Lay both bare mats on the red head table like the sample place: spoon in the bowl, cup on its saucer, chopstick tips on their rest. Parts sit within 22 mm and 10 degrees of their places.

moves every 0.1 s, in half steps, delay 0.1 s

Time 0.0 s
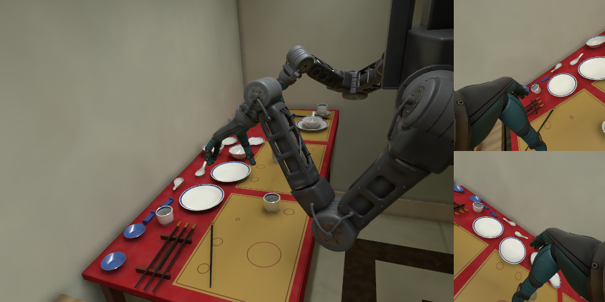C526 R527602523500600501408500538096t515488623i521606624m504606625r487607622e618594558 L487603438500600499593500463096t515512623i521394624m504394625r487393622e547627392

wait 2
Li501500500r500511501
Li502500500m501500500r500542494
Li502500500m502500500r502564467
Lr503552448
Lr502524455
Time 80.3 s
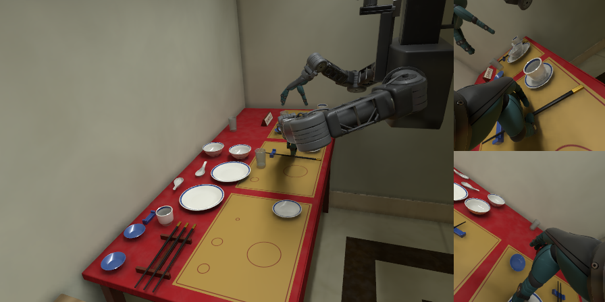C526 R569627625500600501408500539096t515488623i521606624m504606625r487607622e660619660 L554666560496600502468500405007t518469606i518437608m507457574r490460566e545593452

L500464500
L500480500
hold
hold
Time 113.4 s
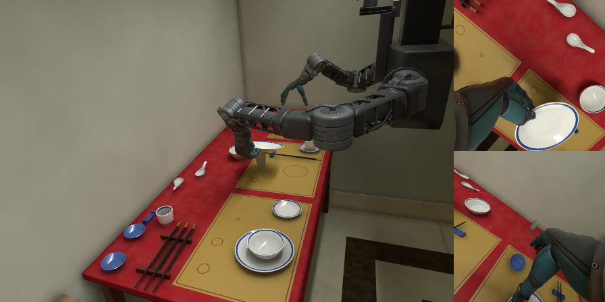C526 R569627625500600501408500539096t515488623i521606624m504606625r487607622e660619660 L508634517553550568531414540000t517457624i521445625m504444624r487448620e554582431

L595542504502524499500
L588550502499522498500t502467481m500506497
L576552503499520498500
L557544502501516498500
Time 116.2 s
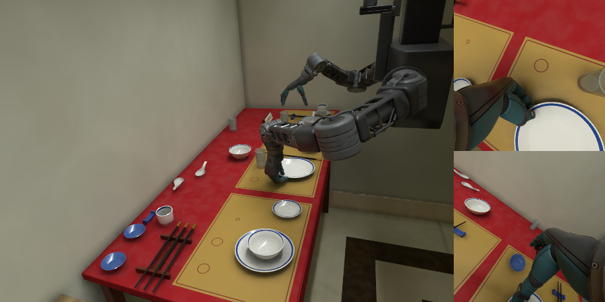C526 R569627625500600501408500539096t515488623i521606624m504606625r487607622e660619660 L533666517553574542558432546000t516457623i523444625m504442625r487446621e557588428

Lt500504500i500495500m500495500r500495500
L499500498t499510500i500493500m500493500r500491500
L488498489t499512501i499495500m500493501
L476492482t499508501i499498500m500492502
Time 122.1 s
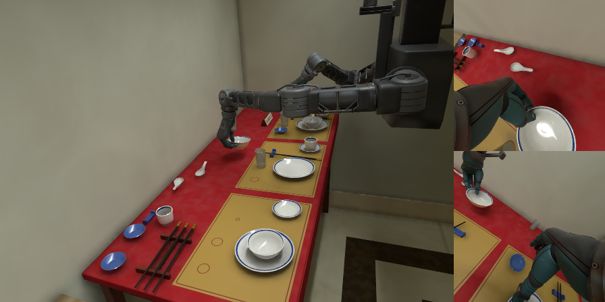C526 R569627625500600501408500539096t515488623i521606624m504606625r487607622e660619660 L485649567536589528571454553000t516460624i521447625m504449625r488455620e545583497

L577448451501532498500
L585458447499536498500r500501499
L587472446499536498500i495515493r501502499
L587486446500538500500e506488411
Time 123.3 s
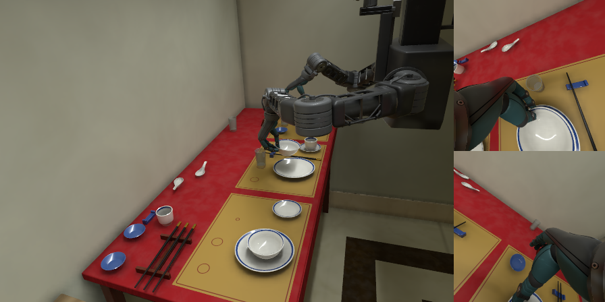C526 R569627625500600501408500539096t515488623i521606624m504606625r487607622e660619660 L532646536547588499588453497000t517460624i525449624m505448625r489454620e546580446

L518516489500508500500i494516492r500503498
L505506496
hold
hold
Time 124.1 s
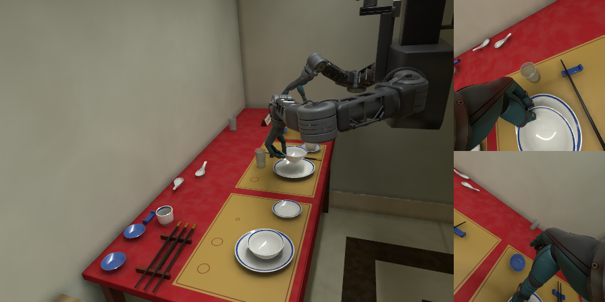C526 R569627625500600501408500539096t515488623i521606624m504606625r487607622e660619660 L537652533546589496588454490000t517460624i523448625m505449625r488455619e548582443

L502550491503500518500
L503542495502500514500
L502524499500500508500
hold
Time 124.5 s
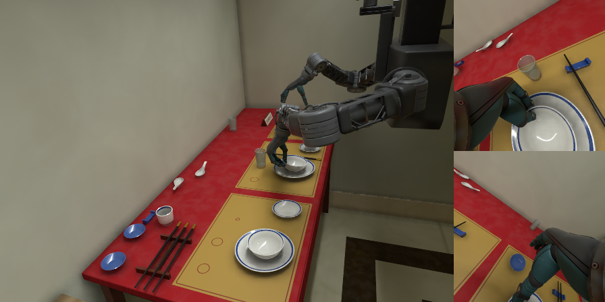C526 R569627625500600501408500539096t515488623i521606624m504606625r487607622e660619660 L537661531537593497592463490000t517460624i523448625m505449625r488455619e549585441

L500504500
Lt500476489i497515493m499508496
Lt499481492i497512494m499506497
hold
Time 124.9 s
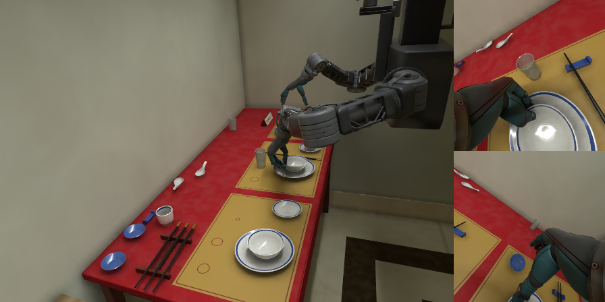C526 R569627625500600501408500539096t515488623i521606624m504606625r487607622e660619660 L537662531535594497593465489000t517459624i523447625m505449625r488455619e548585442

Lt500490497i498506498m501503499r500501500
L500500500498500501500t501500500i501501500m501500500r500500501
Lt501502500i502499500m500498500r500498500
L500500500501500502500t500504500i501497500m501496500r500495500
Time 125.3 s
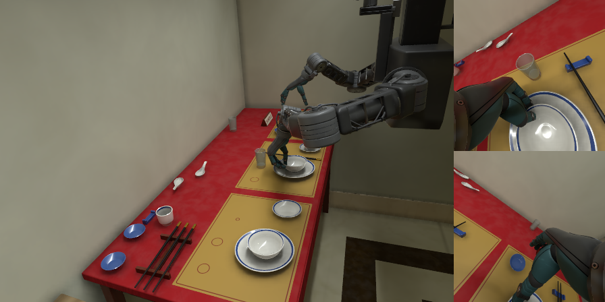C526 R569627625500600501408500539096t515488623i521606624m504606625r487607622e660619660 L537662531535594497593465490000t516460624i522446625m504448626r488455620e548585442

Lt499510500i501489500m501490500r499482502
Lt499511500i500488500m500488500r500485501
L500492500t499507500i499492500r500490500
L498480501r500493500
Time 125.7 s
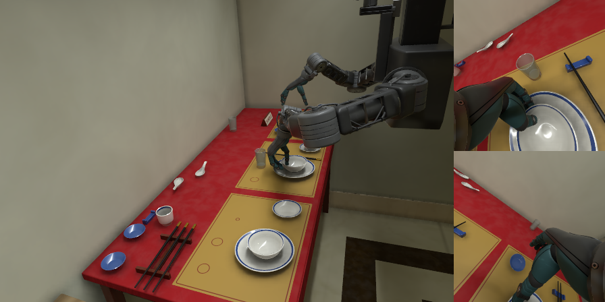C526 R569627625500600501408500539096t515488623i521606624m504606625r487607622e660619660 L537662531534594497593465490016t516469624i523437625m505439625r487441621e548585442

L498464501i498500500
L500452500
L502452501
L501464502
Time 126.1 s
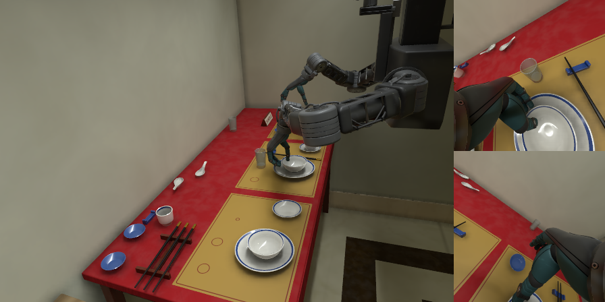C526 R569627625500600501408500539096t515488623i521606624m504606625r487607622e660619660 L537656531534594497593466490022t516472624i521434625m504435625r487435621e549583441

L500480500
L500490500
hold
L500500500
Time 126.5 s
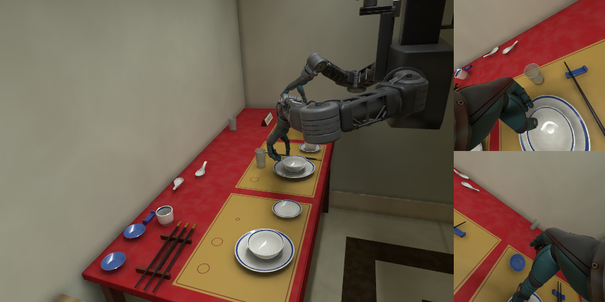C526 R569627625500600501408500539096t515488623i521606624m504606625r487607622e660619660 L537651531534594497593465490022t515472624i521434625m504435625r487434621e549582440

Le499492498
hold
hold
hold
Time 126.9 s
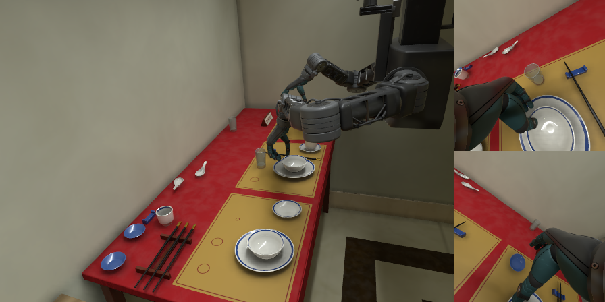C526 R569627625500600501408500539096t515488623i521606624m504606625r487607622e660619660 L537651531534594497593465490022t515472624i521434625m504435625r487434621e549581440

Lt499504501i501494501m500498500r500501500
Lt499516503i501481503m500487502r501512493
Lt499530501i502472501m501473502r502522477
Lt500534498i502468498m502468501r502524457
Lt501526496i502478496m502472497r503514457
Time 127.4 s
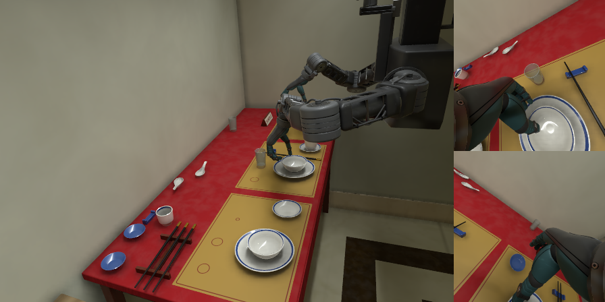C526 R569627625500600501408500539096t515488623i521606624m504606625r487607622e660619660 L537651531534594497593465489053t514486627i522416628m504422627r488447612e549581440

Lm501484497
Lr500499488
Lr499499494
hold
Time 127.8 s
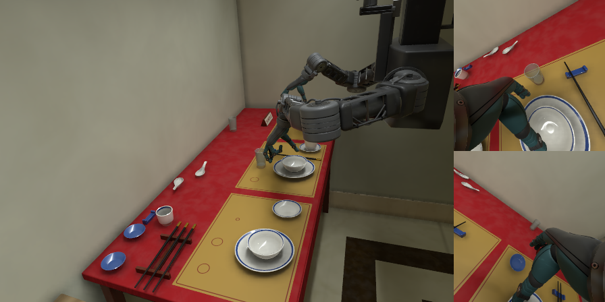C526 R569627625500600501408500539096t515488623i521606624m504606625r487607622e660619660 L537651531534594497593465489096t515512623i524398626m506394625r491461569e549581440

hold
hold
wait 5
L493486498t500487502i500504500m500508501
L482470495t500482502i500509500m500513501
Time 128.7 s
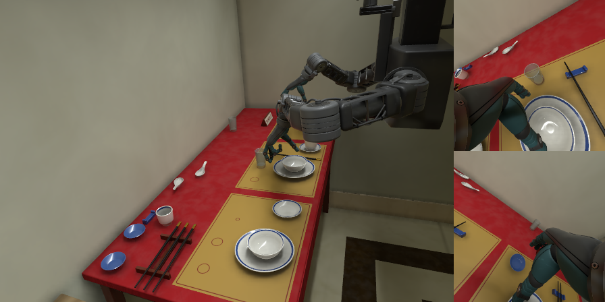C526 R569627625500600501408500539096t515488623i521606624m504606625r487607622e660619660 L537651531535594497593465489096t515512623i524399626m506394625r490460566e549581440

L466450491501500504500m500512500
L454442486t500489500m500511500
L445448482502500506500t500496500i500506499m500510500
L438468480500500506500t500496500i500508500m500505500
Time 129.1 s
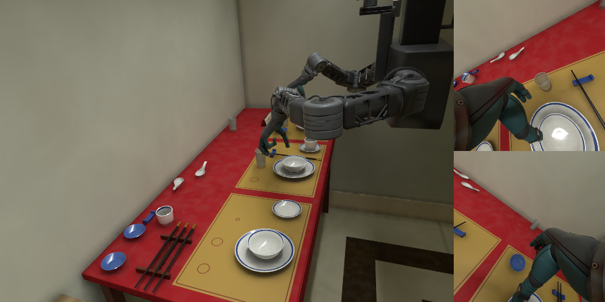C526 R569627625500600501408500539096t515488623i521606624m504606625r487607622e660619660 L530641529533594498594467489070t515493625i523408626m506410626r490460566e550578438

L431488478500498508500i500503500m500504500
L431500478500498508500i500503500
L447504482502500506500t500494500m500505500
L468504488501500504500t499500500m500501500e503496495
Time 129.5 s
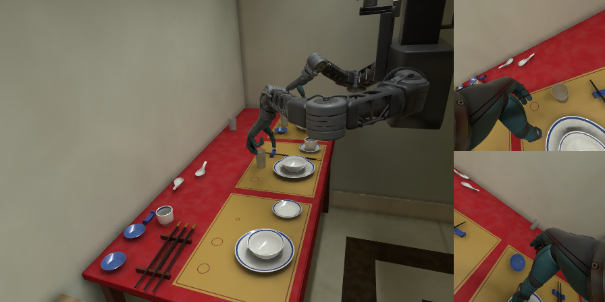C526 R569627625500600501408500539096t515488623i521606624m504606625r487607622e660619660 L517639525528596498596472490061t515491625i523414626m506415626r490460566e551577436

L484502496t500492499i500503500m500505499r500499499
Lt500503500i500500499m500499500r501500500
Lt500503500
Li500499500m500497500r500500501
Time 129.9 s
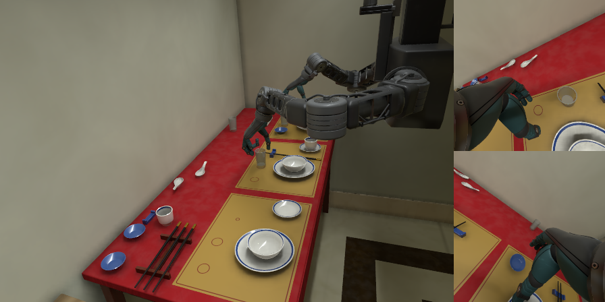C526 R569627625500600501408500539096t515488623i521606624m504606625r487607622e660619660 L513639524527596499596473490053t515486624i523417626m506419625r490460565e551577435

hold
B500500498
B500500490
B500500478
B500500465
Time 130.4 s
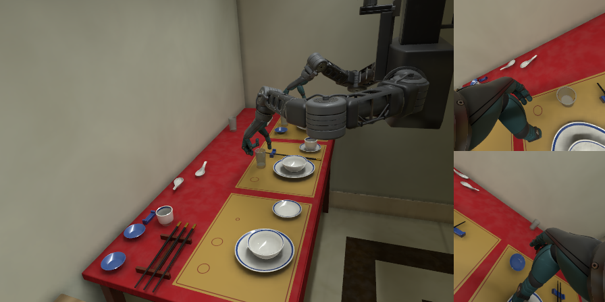C526 R569627626500600501408500539096t515488623i521606624m504606625r487607622e661619660 L513639525527596498596473489060t515491625i523416626m506416625r490460566e551577436

B500500453
B500500443
B500500434
B500500427
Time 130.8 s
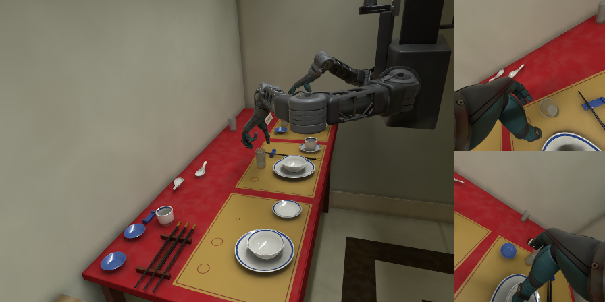C526 R582627635500600501413500550096t515488623i521606624m504606625r487607622e677619658 L514639542526596495594473478060t515491625i523416626m506416625r490460566e540577449

B500500421
B500500417
B500500415
B500500415
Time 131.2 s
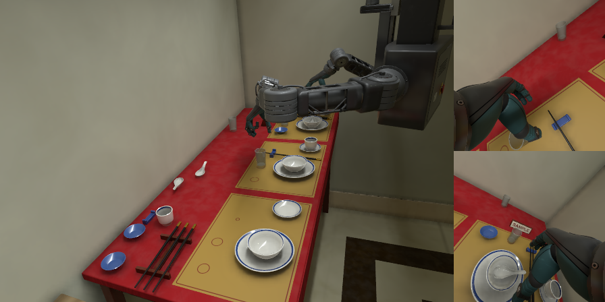C526 R606627649500600501426500567096t515488623i521606624m504606625r487607622e704619651 L520639572525596490587473458060t515491625i523416626m506416625r490460566e526577476

B500500416
B500500420
B500500425
L499502498 B500500433
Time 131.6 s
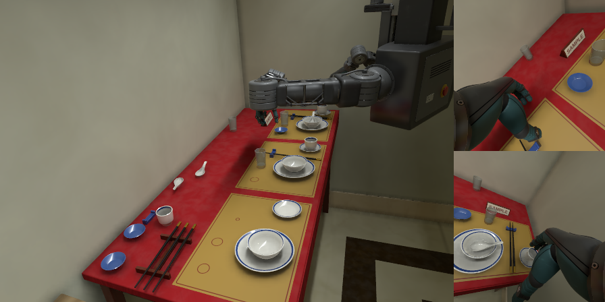C526 R635627657500600500444500583096t515488623i521606624m504606625r487607622e731619636 L534639602522596484575473439060t515491625i523416626m506416625r490460566e518577507

B500500441
B500500452
B500500463
B500500475
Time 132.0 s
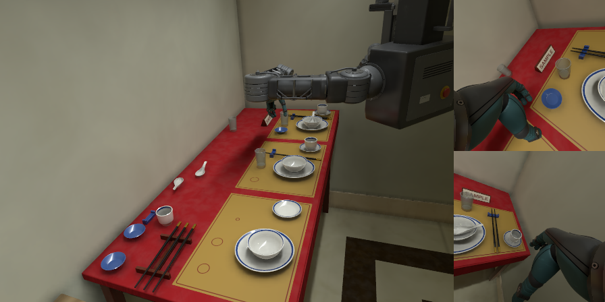C526 R656627659500600500457500590096t515488623i521606624m504606625r487607622e749619622 L547639620519596481565473428060t515491625i523416626m506416625r490460566e516577531

B500500487
hold
hold
L485498506 B500500500
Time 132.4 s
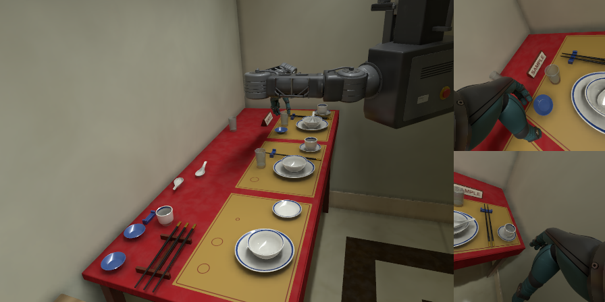C526 R664627658500600500463500593096t515488623i521606624m504606625r487607622e753619617 L553639627518596480560473424060t515491625i523416626m506416625r490460566e516577537

L468496518503500503500
L442492531505500505500
L420488542508500506500
L403488546510500505500
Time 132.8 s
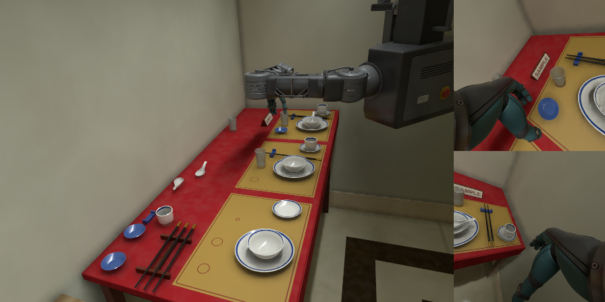C526 R664627658501600500463500593096t515488623i521606624m504606625r487607622e753619617 L549639629516597481560475424060t515491625i523416626m506416625r490460566e516577537

L398490550510500507500
L398494550510500507500e503498512
L398496552511500509500e505498517
L396502553511500509500e507504523
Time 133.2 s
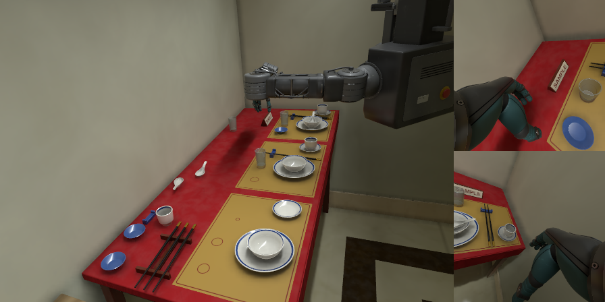C526 R664627658500600500463500593096t515488623i521606624m504606625r487607622e753619617 L527637640512599488561483423060t515491625i523416626m506416625r490460566e517577538

L398510552511500509500e508510529
L398514552510500507500e511514532
L402518551510500507500e515514537
L411524544509498508500e517516537
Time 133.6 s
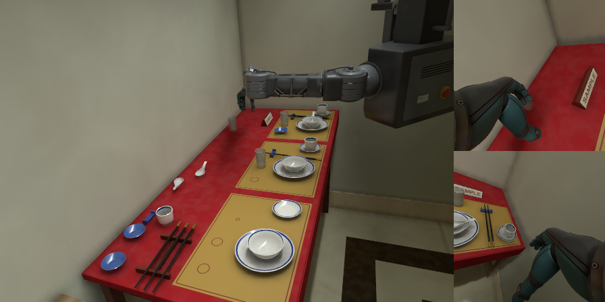C526 R664627658500600500463500593096t515488623i521606624m504606625r487607622e753619617 L509638649507600494562491422060t515491625i523416626m506416625r490460566e518579543

L426522538509500508500
L448520527506500507500
L468514518
L486504508
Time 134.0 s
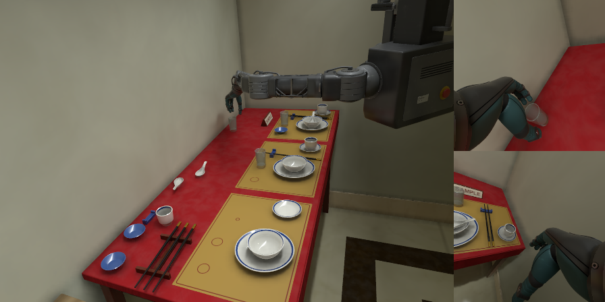C526 R664627658501600500463500593096t515488623i521606624m504606625r487607622e753619617 L492642657502600499562498422060t515491625i523416626m506416625r490460566e522582550

L494502502
hold
hold
hold
L493512506502500499500
